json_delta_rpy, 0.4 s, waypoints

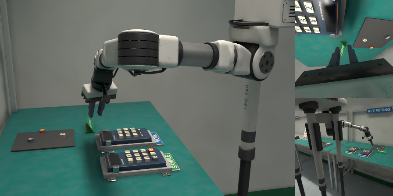R 610 -378 104, 10 -42 -90, 97 22 0, 24. Base. Camera 844 863 508, -32 -91 -27, -94 33 0

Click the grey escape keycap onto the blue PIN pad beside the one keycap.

{"arm": {"position": {"x": 147.1, "y": -30.7, "z": -7.1}, "rotation": {"roll": -1.0, "pitch": -0.2, "yaw": 23.1}}, "base": {"forward": -0.2, "left": -0.2, "turn_left": 0.0}}
